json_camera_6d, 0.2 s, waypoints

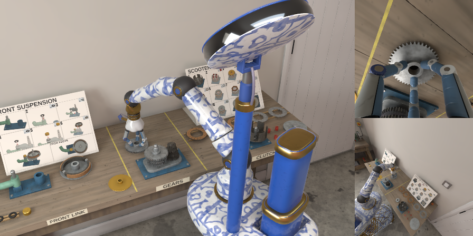R -200 120 1862, 1 83 56, 90 -25 35, 34, tips 0 -24 146, 21 12 146, -22 13 145. Base. Camera 1162, -2 -83 -56
{"arm": {"position": [-0.200, 0.120, 1.862], "rotation": [-0.430, -0.503, 0.749, 0.903, -0.252, 0.349], "gripper": 0.034, "thumb": [0.000, -0.024, 0.146], "index": [0.021, 0.012, 0.146], "middle": [-0.022, 0.013, 0.145]}, "base": [0.000, 0.000, 0.000]}

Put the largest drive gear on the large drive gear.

{"arm": {"position": [-0.201, 0.101, 1.849], "rotation": [-0.430, -0.506, 0.748, 0.903, -0.251, 0.349], "gripper": 0.019, "thumb": [0.000, 0.006, 0.129], "index": [-0.014, -0.008, 0.120], "middle": [0.013, -0.008, 0.120]}, "base": [0.000, 0.000, 0.000]}
